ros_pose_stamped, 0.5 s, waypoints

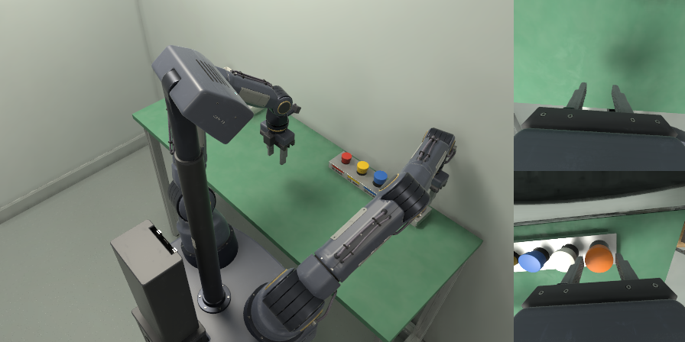R 660 -149 938, 0 0 -100, 2 -100 0, 59. L 409 236 992, 0 0 -100, 2 -100 0, 47. Base. Camera -303 -534 2002, 44 54 -72, 76 -65 -2
right_pose: {position: {x: 0.6596, y: -0.1491, z: 0.9384}, orientation: {x: 1.000, y: 0.011, z: 0.000, w: 0.000}}
right_gripper: {position: 0.0591}
left_pose: {position: {x: 0.4085, y: 0.2364, z: 0.9921}, orientation: {x: -1.000, y: -0.010, z: 0.001, w: 0.001}}
left_gripper: {position: 0.0471}
base: {forward: 0.0000, left: 0.0000, turn_left: 0.000}

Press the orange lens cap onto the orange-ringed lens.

right_pose: {position: {x: 0.6599, y: -0.1485, z: 0.9538}, orientation: {x: 1.000, y: 0.011, z: 0.000, w: 0.000}}
right_gripper: {position: 0.0585}
left_pose: {position: {x: 0.4087, y: 0.2363, z: 0.9919}, orientation: {x: -1.000, y: -0.010, z: 0.000, w: 0.002}}
base: {forward: 0.0000, left: -0.0002, turn_left: 0.000}
